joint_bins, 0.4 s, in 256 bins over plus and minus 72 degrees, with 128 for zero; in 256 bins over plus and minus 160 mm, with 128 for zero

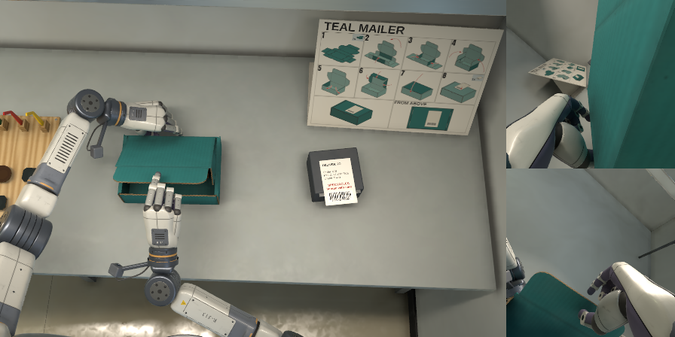R joints 11 16 -62 111 -97 -62 91, 490 0 1031, 98 1 -18, 18 0 98, 16, tips 15 25 124, 15 68 125, 7 44 74, -10 40 66, -21 39 59. L joints 56 8 -40 38 93 -69 -87, 671 19 877, 9 -34 -94, -1 94 -34, 32, tips 15 -14 125, 15 -79 126, 7 -43 74, -10 -40 66, -22 -39 59. Torso joints 744. Base. Camera 104 -216 2201, 34 1 -94, 4 -100 0

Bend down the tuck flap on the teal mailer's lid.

130 128 127 124 124 127 134 18 128 133 128 128 123 128 128 128 128 128 128 128 128 128 128 128 128 128 128 128 128 128 86 128 128 128 128 128 128 128 128 128 128 128 128 128 128 128 128 128 128 128
